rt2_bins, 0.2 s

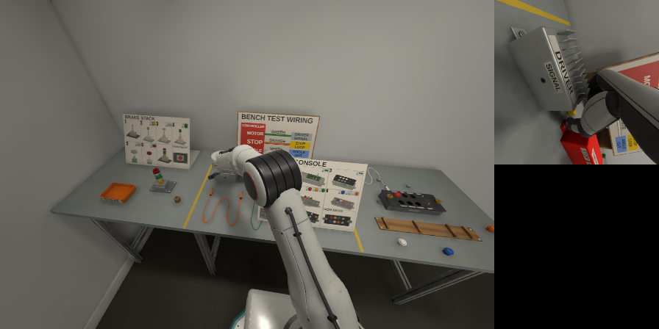R 741 265 887, 18 -55 -82, 97 25 5, 23, tips 22 35 176, 21 98 178, 9 61 105, -14 57 94, -31 56 85. Base. Head 8 41. Camera 26 170 1578, 75 11 -66, 14 -99 0

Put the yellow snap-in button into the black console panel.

0 128 128 128 128 128 128 224 128 131 128 128 123 128 128 128 128 128 128 128 128 128 128 128 128 128 128 128
